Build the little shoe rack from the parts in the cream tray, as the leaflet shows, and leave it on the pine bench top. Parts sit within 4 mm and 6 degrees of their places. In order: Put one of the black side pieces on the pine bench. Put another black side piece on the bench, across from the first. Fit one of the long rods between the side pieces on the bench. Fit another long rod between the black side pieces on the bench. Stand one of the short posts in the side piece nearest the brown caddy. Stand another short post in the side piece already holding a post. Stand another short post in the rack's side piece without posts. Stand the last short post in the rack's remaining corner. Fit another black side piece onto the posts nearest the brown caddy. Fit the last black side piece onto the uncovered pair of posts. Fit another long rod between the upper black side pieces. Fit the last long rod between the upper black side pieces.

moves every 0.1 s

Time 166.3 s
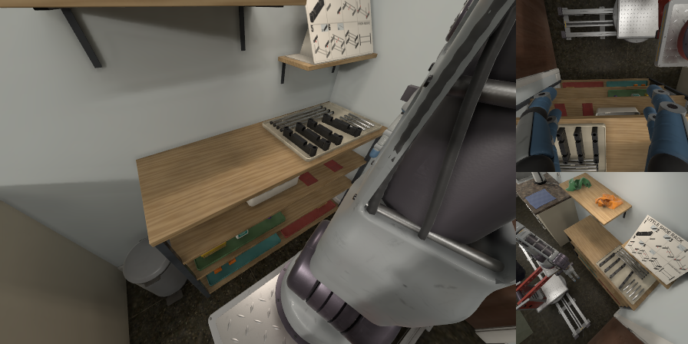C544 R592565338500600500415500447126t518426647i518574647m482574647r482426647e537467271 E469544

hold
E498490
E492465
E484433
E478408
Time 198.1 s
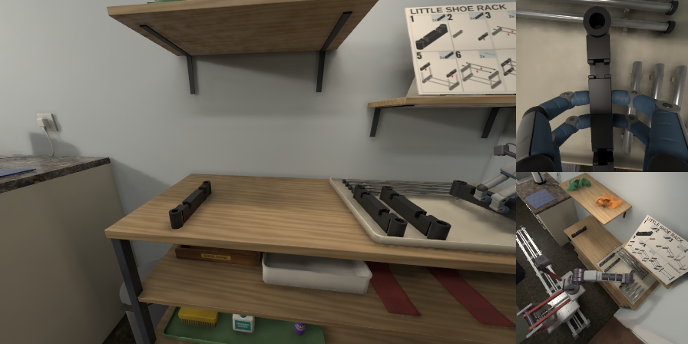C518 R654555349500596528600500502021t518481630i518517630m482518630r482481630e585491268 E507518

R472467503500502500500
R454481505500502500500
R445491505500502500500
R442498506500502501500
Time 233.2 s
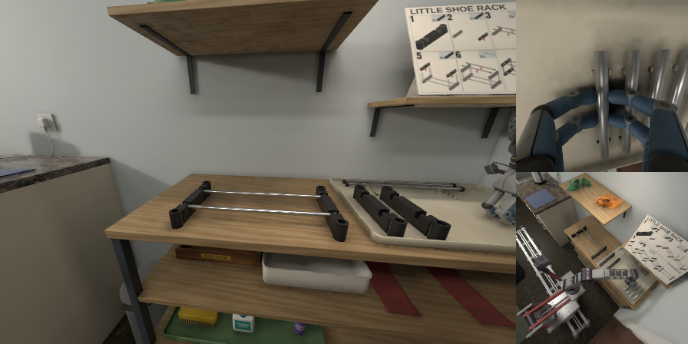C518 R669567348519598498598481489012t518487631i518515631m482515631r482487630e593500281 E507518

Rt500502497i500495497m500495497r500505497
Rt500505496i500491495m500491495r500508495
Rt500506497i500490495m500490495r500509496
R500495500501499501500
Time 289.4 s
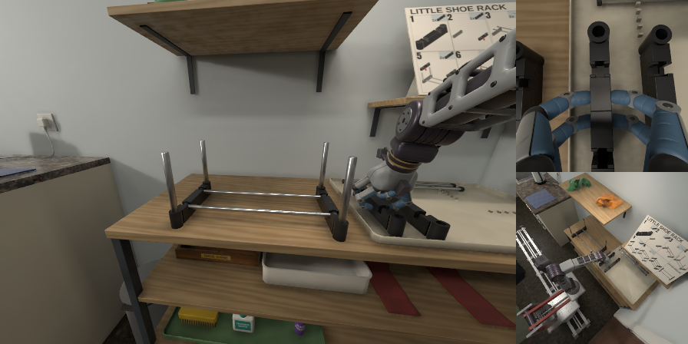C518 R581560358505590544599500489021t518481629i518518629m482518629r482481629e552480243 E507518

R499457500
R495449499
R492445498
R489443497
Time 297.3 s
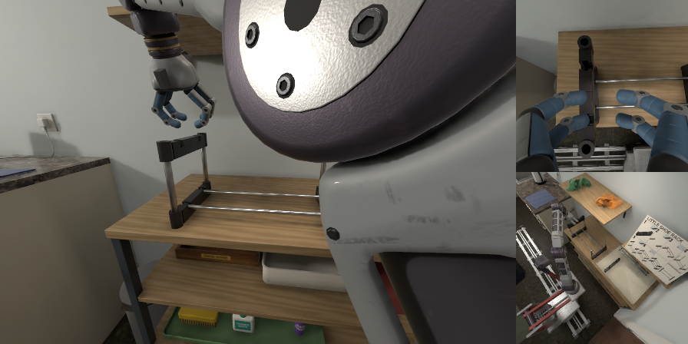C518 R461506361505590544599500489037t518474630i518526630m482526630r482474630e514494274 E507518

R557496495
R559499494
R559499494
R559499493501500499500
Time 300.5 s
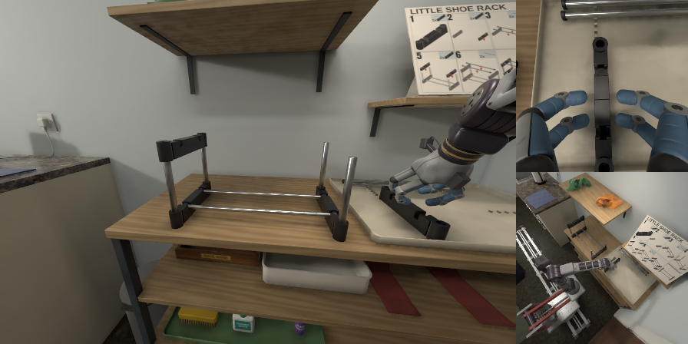C518 R602554352505588548599500489037t518474630i518526630m482526630r482474630e554480243 E507518

R500500500
hold
R500504502501500500500t500501500i500499500m500499500r500501500
R500511504
R500518506501500500500
R500522506501500500500
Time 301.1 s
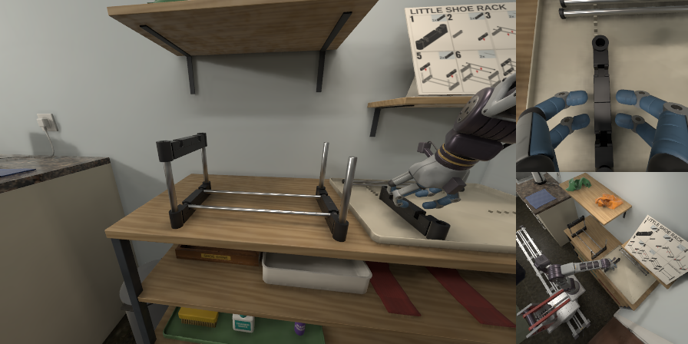C518 R602558354505587549599500489035t518475630i518526630m482526630r482475630e554481244 E507518

R501521505
R500519504
R500512502
R500506501
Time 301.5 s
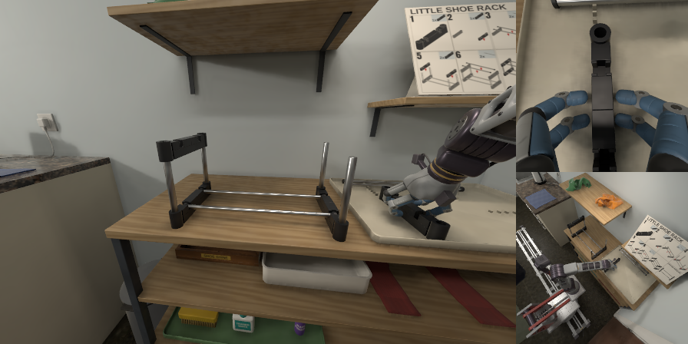C518 R602565356505587549599500489035t518475630i518526630m482526630r482475630e556481247 E507518

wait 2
R500500500
Rt500501500i500499500m500499500r500502500
Rt500504500i500496500m500495500r500505500
hold
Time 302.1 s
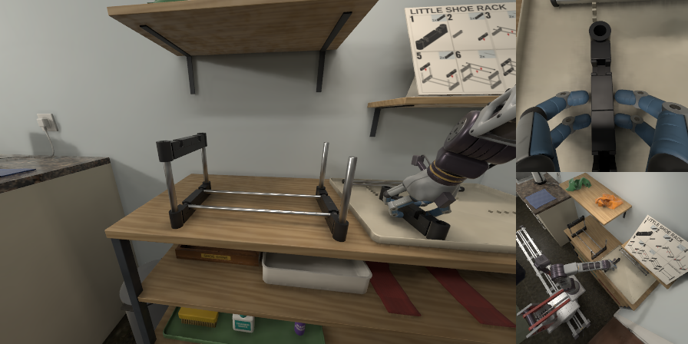C518 R602565356505587549599500489031t518477630i518524630m482523630r482478630e556481247 E507518

Rt500504500i500496500m500495500r500505500
Ri500496500m500495500r500505500
Rt500502500i500496500m500495500
Rt500503500i500496500m500501500r500499500
Rt500499500i500499500m500499499r500501499
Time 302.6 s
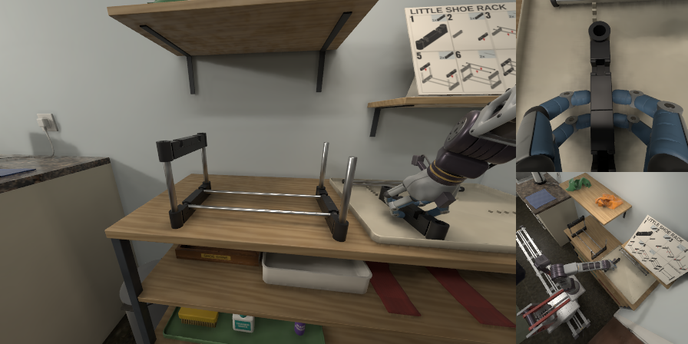C518 R602565356505587549599500489023t518480631i518520631m482520631r482480631e556481247 E507518

Rt500502498i500495498m500493497r500507497
Rt500506496i500489495m500487494r500513494
R500499500t500509496i500486493m500485493r500516492
R500491500
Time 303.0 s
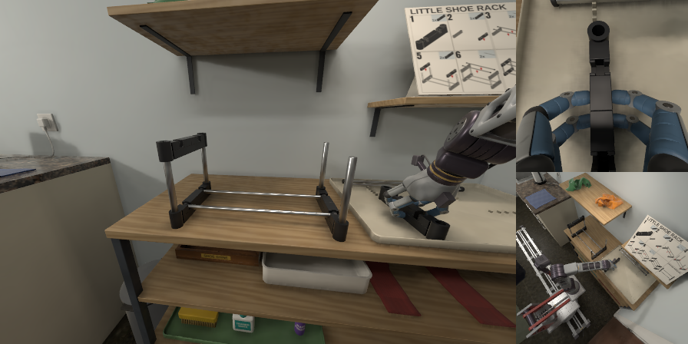C518 R602565356505587549599500489021t518481630i518518630m482518630r482482630e556481247 E507518

R500481500i500488494
R500471500
R498463500t500507496
R489457500
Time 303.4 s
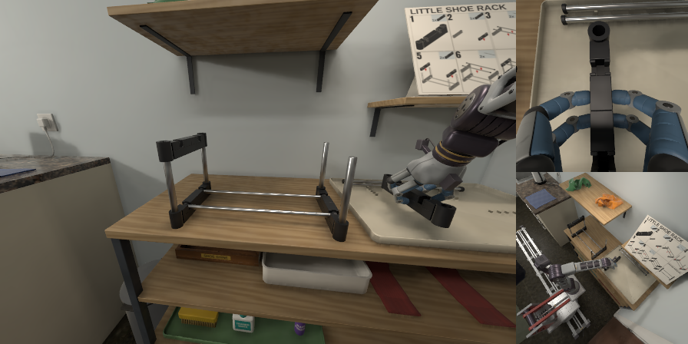C518 R601553355505587549599500489021t518481630i518518630m482518630r482482630e555481244 E507518

R479455501
R471456501
R469457501
R468457501
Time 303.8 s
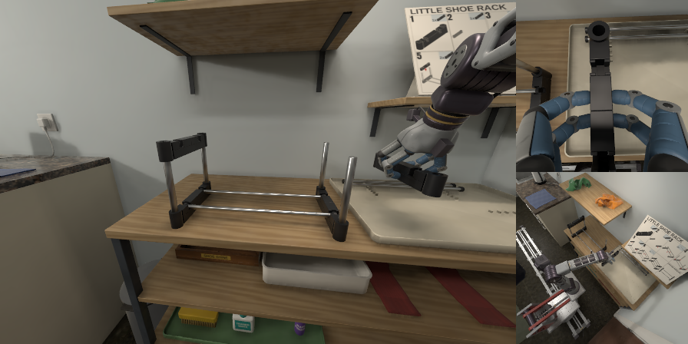C518 R590535355506587549599500489021t518481630i518518630m482518630r482482630e551480239 E507518

R467458501
R466459501
R466461501
R466466501
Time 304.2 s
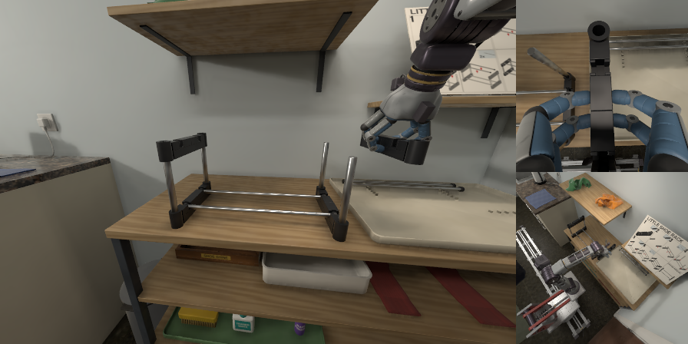C518 R576519355506587549599500489021t518481630i518518630m482518630r482482630e550480236 E507518

R465474502
R466483503
R469489504
R473494504
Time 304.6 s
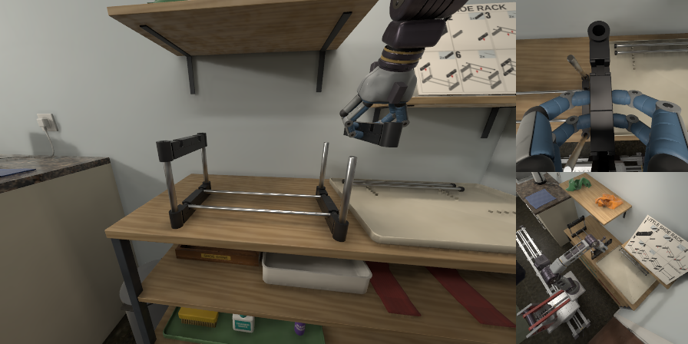C518 R564512356506587549599500489021t518481630i518518630m482518630r482482630e550480235 E507518

R478497503
R487499501
hold
hold
R500500500
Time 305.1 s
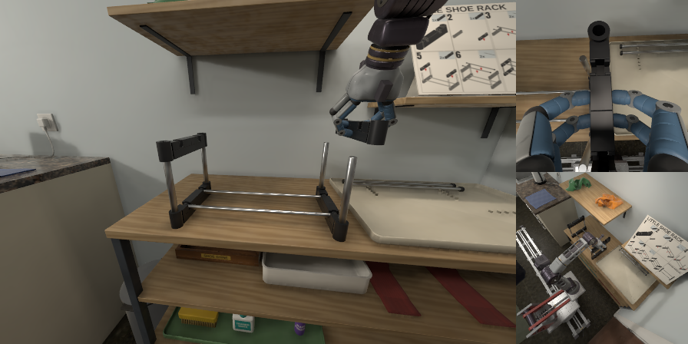C518 R559512357505587549599500489021t518481630i518518630m482518630r482482630e550480236 E507518

hold
R496501501
R489503501
R483505502
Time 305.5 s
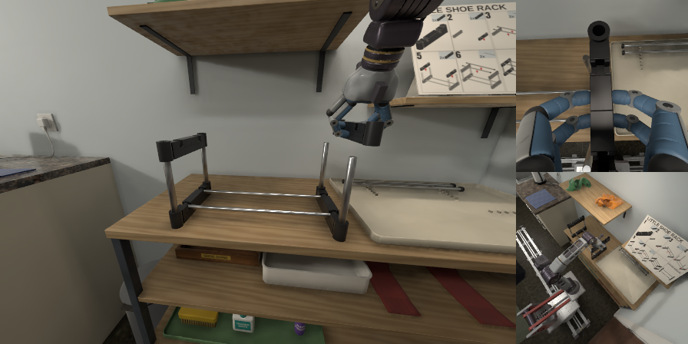C518 R556513357505587549599500489021t518481630i518518630m482518630r482482630e550480236 E507518

R480506502500500501500
R483507502
R487508501
R493506500
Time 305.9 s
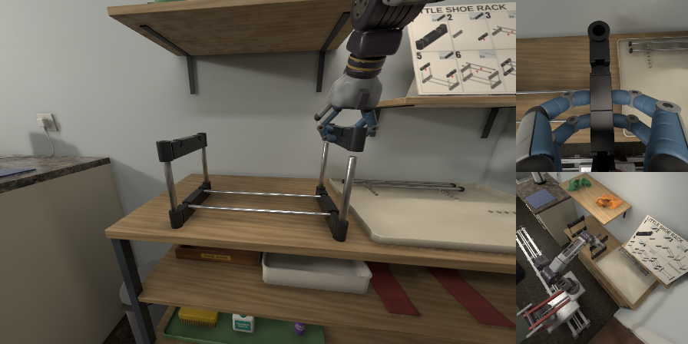C518 R550516358505587549599501489021t518481630i518518630m482518630r482482630e551480236 E507518

R497503500
hold
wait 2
R500501500
hold
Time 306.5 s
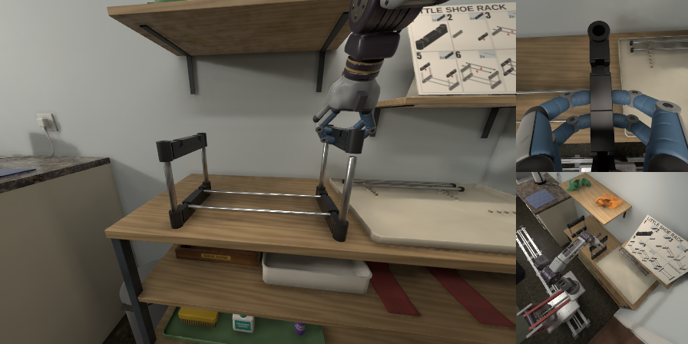C518 R550516358504587549599501489021t518481630i518518630m482518630r482482630e551480235 E507518

R500503500
R500504500
R500506500
R500506500t500507497i500487493
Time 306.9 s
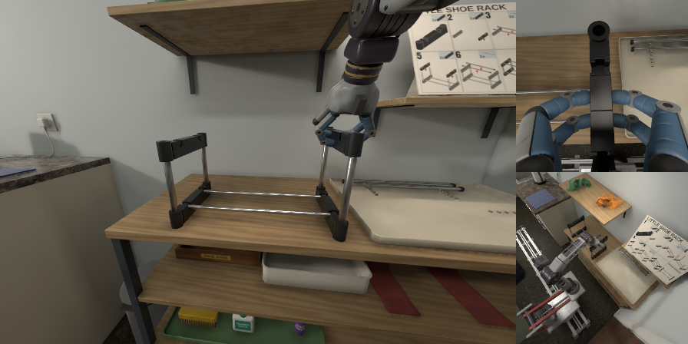C518 R550518358504587549599501489021t518481630i518518630m482518630r482482630e551480235 E507518

R500506500
R500505500
R500505500
R500506499
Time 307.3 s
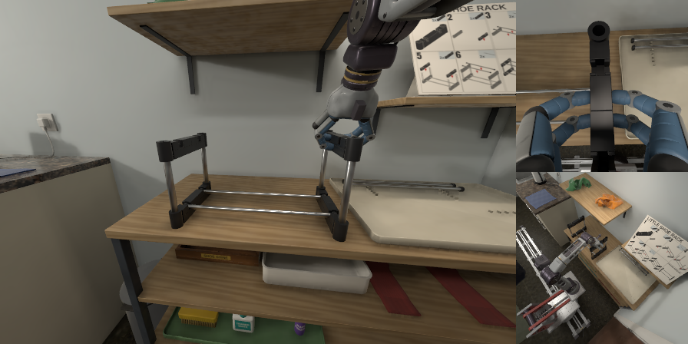C518 R550520358504587549599501489021t518481630i518518630m482518630r482482630e551480235 E507518

R500506499
R500505500
R500505500
R500506500
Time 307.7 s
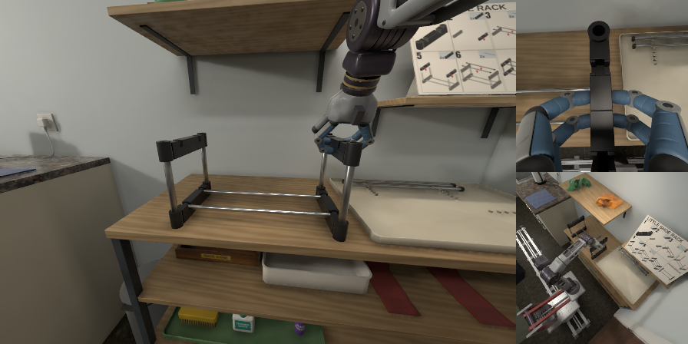C518 R550523358504587549599501489021t518481630i518518630m482518630r482482630e551480234 E507518

R500506500
R500506500
R500500500
hold
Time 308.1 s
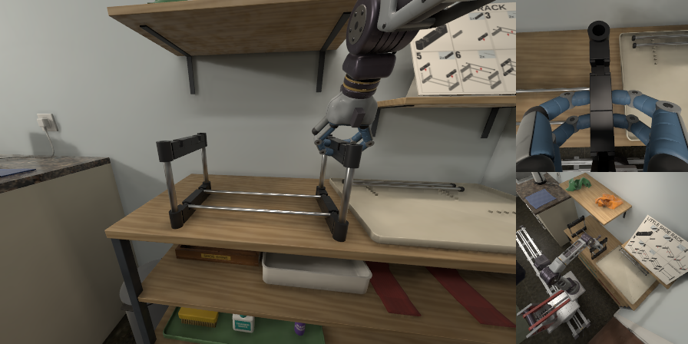C518 R550523358504587549599501489021t518481630i518518630m482518630r482482630e551480234 E507518

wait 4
Rt500505498i500491496m500491497r500510496
R500501500t500501499i500498499m500498499r500503499
Rt500499500i500501500m500500501r500500501
Rm500501500r500499500
Rt500499500
R500500499t500499500i500501500m500501500r500499500
R500491496t500496500i500503500m500503500r500496500
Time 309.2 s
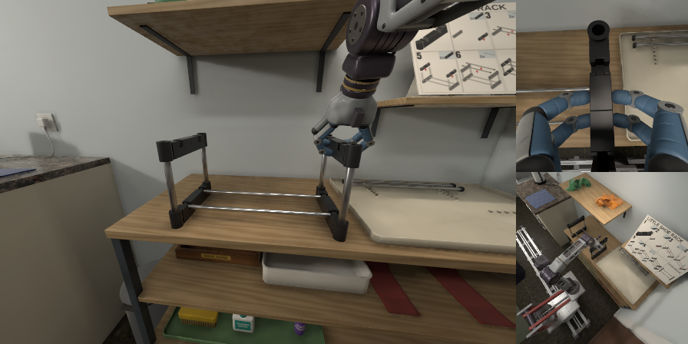C518 R550523358504587549599501489025t518479630i518520630m482520630r482480631e551480234 E507518

R499480491t500495500i500504500m500504500
R498468485t500497500r500496499
R500463482500499500500r500498500
R510465485500496497500
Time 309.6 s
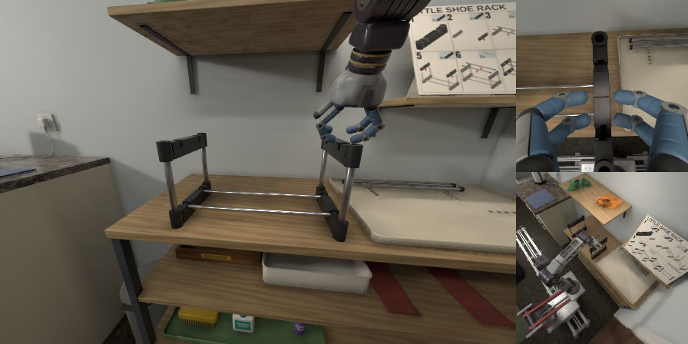C518 R549512352504587549599501489032t518475630i518523630m482524630r482476630e551480231 E507518

R522475491500492494500
R535492498500487491500t500501501i500501501
R542507504500484490500
R546519507500483488500
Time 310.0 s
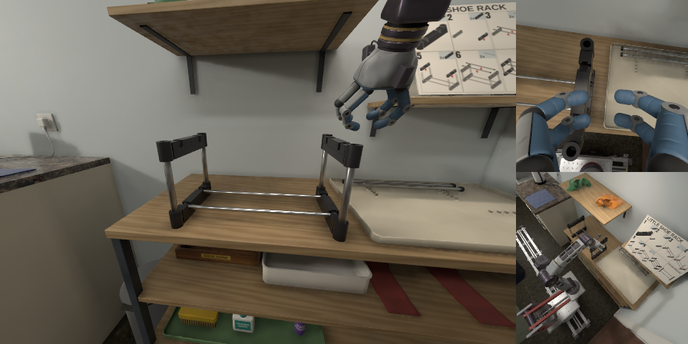C518 R561508351505586550599491505032t518476631i518524631m482524630r482475631e550480230 E507518

R545524506500483488500
R545526506500483488500
R545526506500483488500
R545527506500484488500
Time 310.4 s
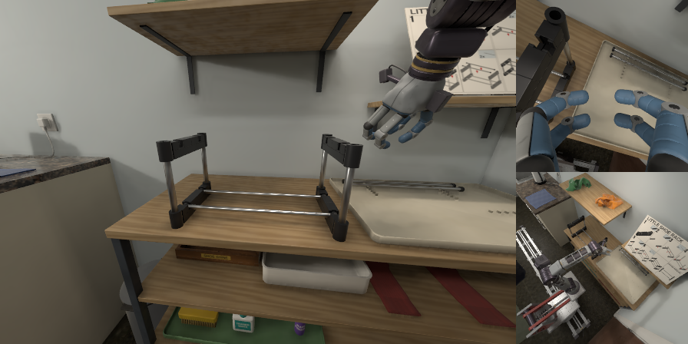C518 R579517354507585552593475528032t518476631i518524631m482524630r482475631e549480233 E507518

R545527505501484488500
R545526506501483488500
R545526506500483488500
R543526507500483488500
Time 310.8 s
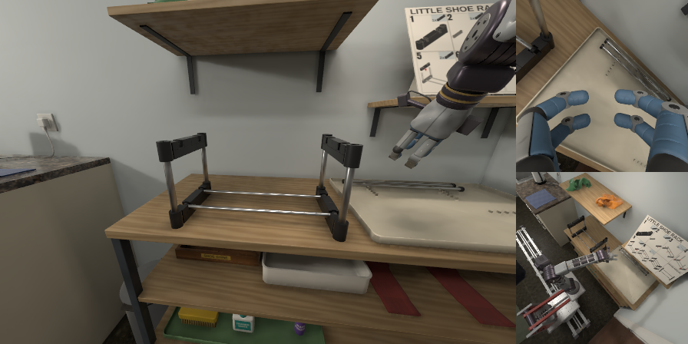C518 R597528357508583555579461548032t518476631i518524631m482524630r482475631e551480239 E507518

R541525509500483487500
R536525514501483487500
R530525521500483488500
R522524528500483488500
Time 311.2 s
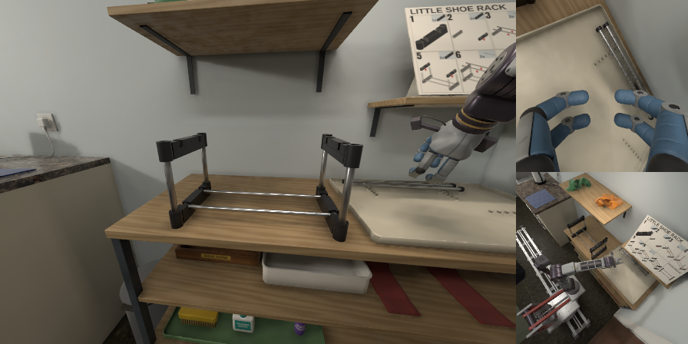C518 R612538363508581557558449564032t518476631i518524631m482524630r482475631e557481248 E507518

R516523535500483488500
R510522541501483488500
R506522545501483488500
R505521547500483488500
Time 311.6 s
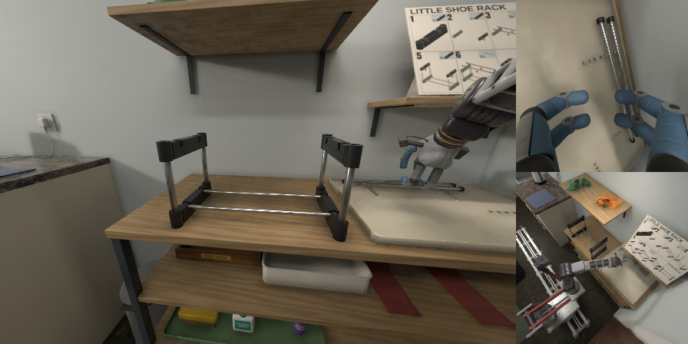C518 R617547378508580560532441574032t518476631i518524631m482524630r482475631e565484261 E507518

R508522546500484489500
R518522541499488492500
R528521532497492495500
R534518522496496498500
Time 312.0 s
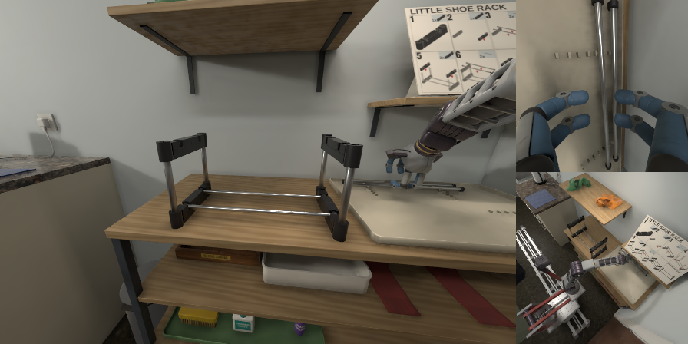C518 R623555395507580559511441580032t518476631i518524631m482524630r482475631e574491277 E507518

R533515515496498499500
R528511510497500500500
R523509508498500500500
R513505504499500500500
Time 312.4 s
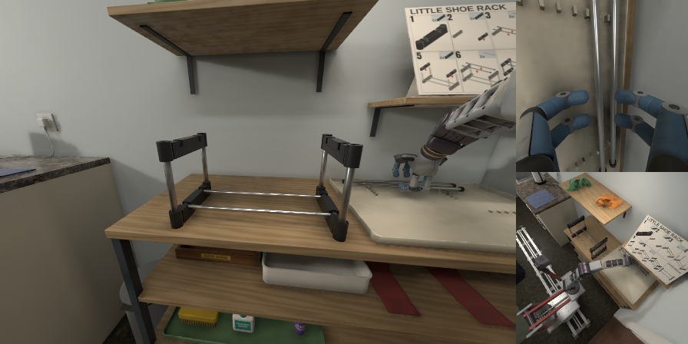C518 R635560400506583555509444583032t518476631i518524631m482524630r482475631e582498287 E507518

hold
hold
R500500500
hold
R500502501499500500500t500503500i500496500m500497500r500504500
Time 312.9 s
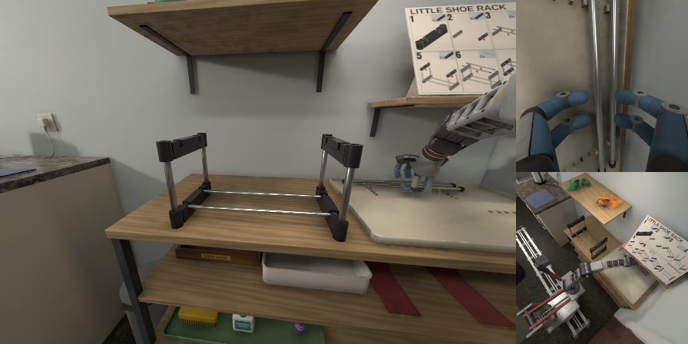C518 R636561401506583555509445583032t518476631i518524631m482524630r482475631e583499287 E507518

R500505502497500501500t500505500i500495500m500495500r500505500
R499508504495500501500i500495500r500505500
R500509505492500501500t500503500i500495500m500495500r500505500
R499510505491500501500t500502500i500496500m500496500r500504500
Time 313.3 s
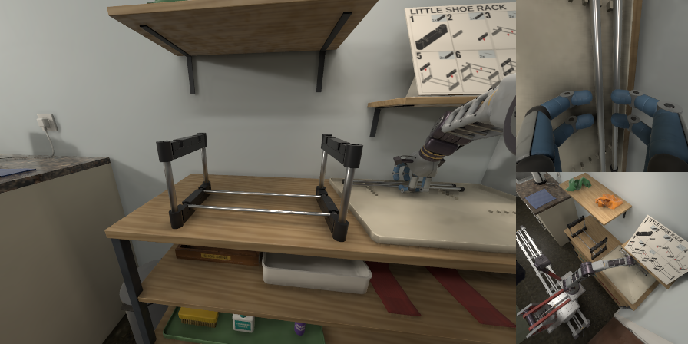C518 R636563402505587549510450586022t518481631i518519631m482519630r482481631e584501291 E507518

R500508504491500501500t500502500r500503500
R500506502491500501500t500498500m500499500
R501507501492501501500t500501499i500495498m500495498r500505498
R500506501494501501500t500505497i500490495m500490495r500510495
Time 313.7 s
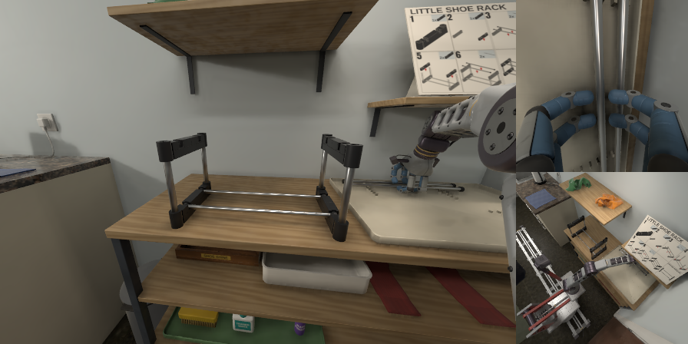C518 R636566402504592538511462592017t518483630i518516630m482516630r482484630e586507297 E507518

R500505501496500500500i500490495m500490495r500510495
R500504502498500500500t500500502i500504502m500503502r500496502
R500504501499500500500i500506503m500505503
Ri500507503m500506503r500494503
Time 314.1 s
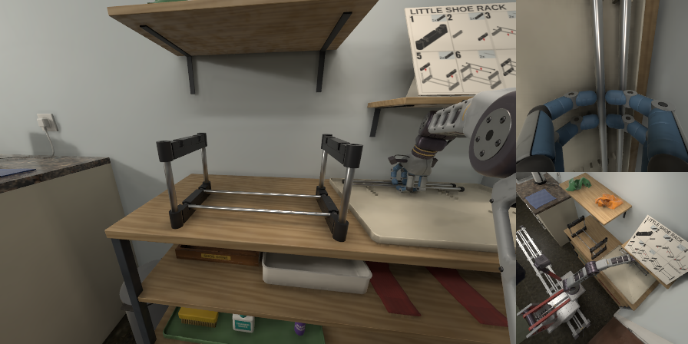C518 R636566402504594534511466593012t518486629i518514630m482514630r482487629e587509300 E507518

Ri500503501m500503502
Rt500498502m500501501r500495503
Rt500502501i500498500m500498500r500499502
Rt500505500i500495499m500494499r500503501
Rt500505500r500504500
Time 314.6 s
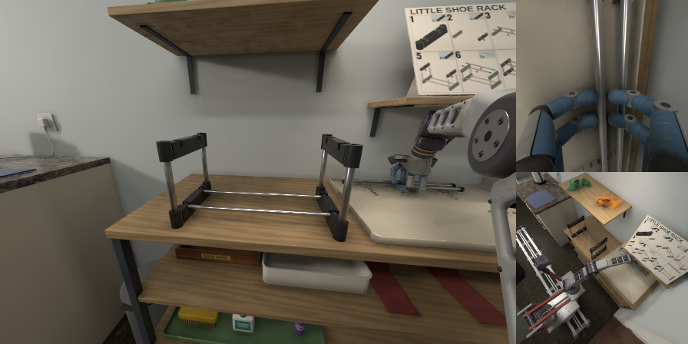C518 R636566402504594534511466593014t518486631i518516631m482516631r482486630e587509300 E507518

Rt500499500i500495500m500495500r500504500
Rt500500499i500498499m500498499r500501499
Rt500502498i500496498m500496497r500503498
Ri500497498
R500501501504499500500
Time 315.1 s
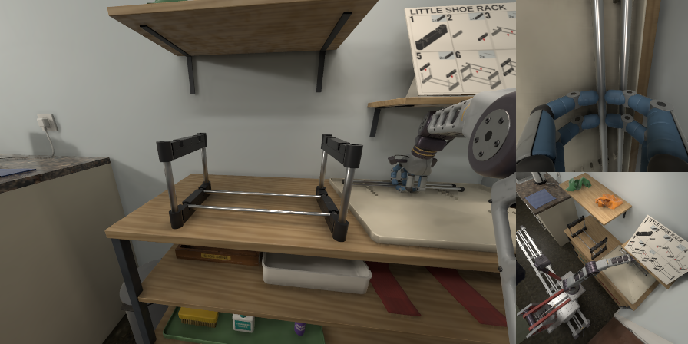C518 R636567402504594534511466593007t518489630i518511630m482512630r482489629e587509300 E507518

R500498500508499499500i500497498m500496498
R500495498512500499500
R499492496515500499500t500503498i500496497m500495497r500505497
R498489489517500498500t500504498i500495497m500494497r500506497
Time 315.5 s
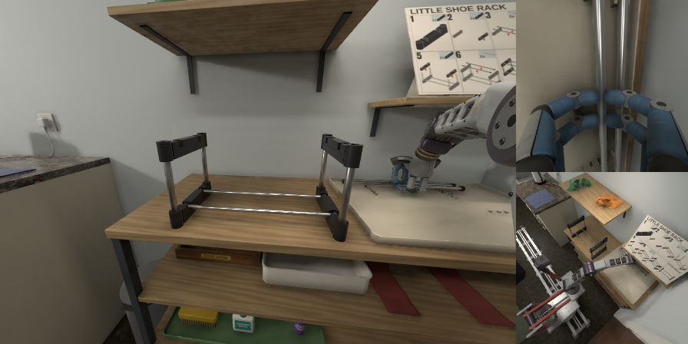C518 R636565402505588546510453588007t518489630i518511629m482511630r482489630e585503293 E507518

R497485479517500498500i500494497m500493497r500507497
R494482464516500498500t500505497i500493496m500492496r500508496
R492479453513500498500
R489472451510500499500
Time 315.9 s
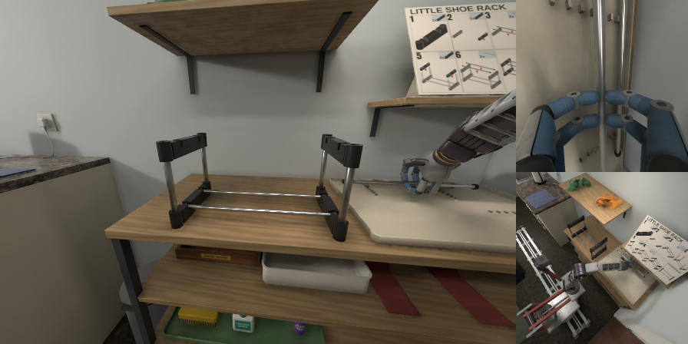C518 R634558390507576565508435576007t518489630i518511629m482511630r482489630e577491275 E507518

R488466457507500499500
R486458466504500500500
R484453475
R484450480499500501500
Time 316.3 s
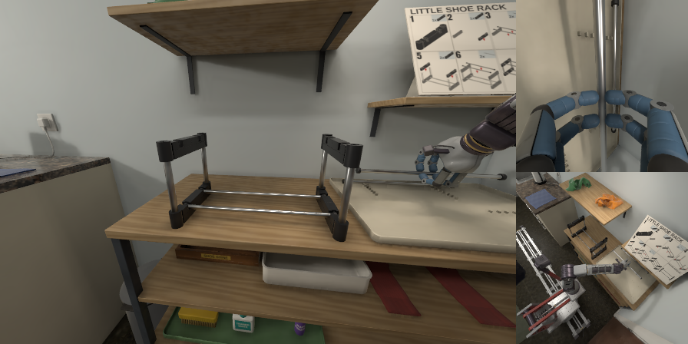C518 R628542375508571570508430571007t518489630i518511629m482511630r482489630e567484258 E507518

R484448482498500500500
R484447483498500500500
R482448484
R475453486498500500500
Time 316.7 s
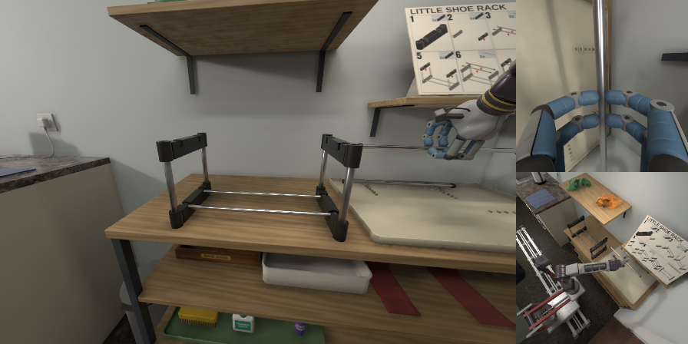C518 R622522368508573568508431572006t518489630i518511629m482511630r482489630e561482251 E507518

R466459489
R456471495
R448483501499499501500
R444494505
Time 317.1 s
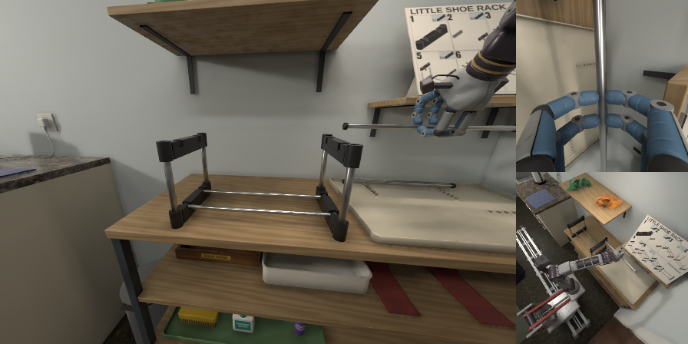C518 R605509365508574567508433573006t518489630i518511629m482511630r482489630e554481244 E507518

R443498507
R442499507499500500500
R442500508
R443499507
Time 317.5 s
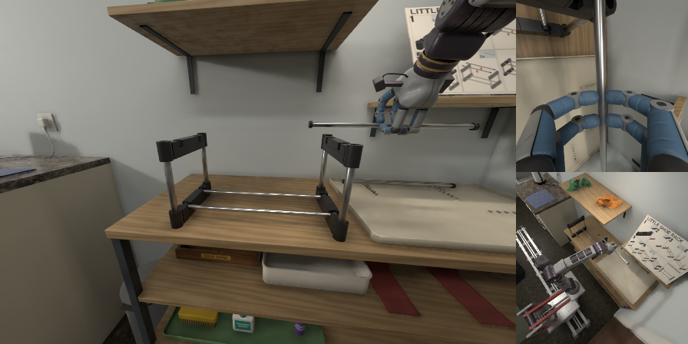C518 R582509367508575566508434574006t518489630i518511629m482511630r482489630e551480238 E507518

R443500507
R442500507
R442500507499499501500
R442500507t500505498r500509495
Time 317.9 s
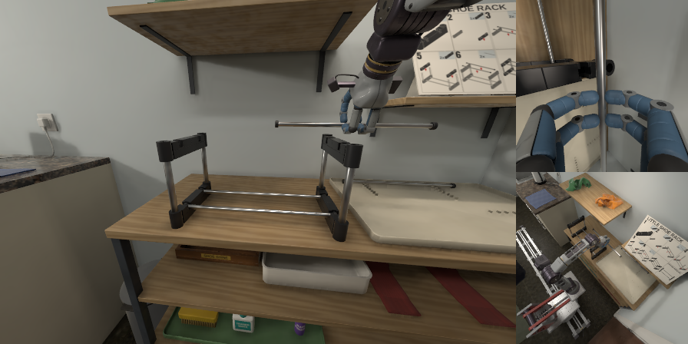C518 R559509370507575566508434575006t518489630i518511629m482511630r482489630e551480237 E507518

R443500507
R442500507499500500500
R443500507
R443501507
